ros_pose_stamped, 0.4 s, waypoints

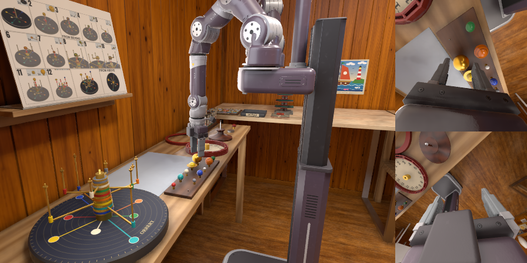R 177 -447 297, 0 0 -100, -47 -88 0, 94. L 319 70 74, 1 0 -100, -77 64 -1, 53. Base. Camera -37 1040 426, 33 -91 -24, -94 -34 0
right_pose: {position: {x: 0.1770, y: -0.4473, z: 0.2969}, orientation: {x: -0.970, y: 0.244, z: 0.001, w: 0.001}}
right_gripper: {position: 0.0940}
left_pose: {position: {x: 0.3188, y: 0.0702, z: 0.0741}, orientation: {x: -0.423, y: 0.906, z: -0.004, w: 0.003}}
left_gripper: {position: 0.0525}
base: {forward: 0.0000, left: 0.0000, turn_left: 0.000}

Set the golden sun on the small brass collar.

right_pose: {position: {x: 0.1773, y: -0.4474, z: 0.2968}, orientation: {x: -0.970, y: 0.244, z: 0.001, w: 0.001}}
left_pose: {position: {x: 0.3208, y: 0.0744, z: 0.0424}, orientation: {x: -0.423, y: 0.906, z: -0.002, w: 0.002}}
base: {forward: -0.0001, left: 0.0000, turn_left: 0.000}
